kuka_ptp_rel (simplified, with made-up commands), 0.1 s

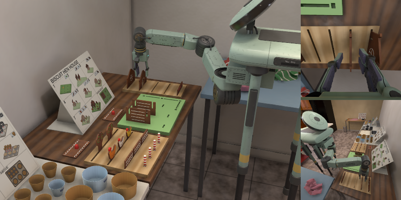R joints 66 109 -86 82 -81 99 -76, 750 -261 103, 1 -17 -99, 100 4 0, 45. Torso joints 555. Base. Camera 57 1610 926, 29 -85 -45, -95 -33 1

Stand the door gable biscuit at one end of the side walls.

PTP_REL {A1 -0.02, A2 0.07, A3 0.05, A4 -0.08, A5 0.05, A6 0.07, A7 -0.04}
GRIP(42.1)
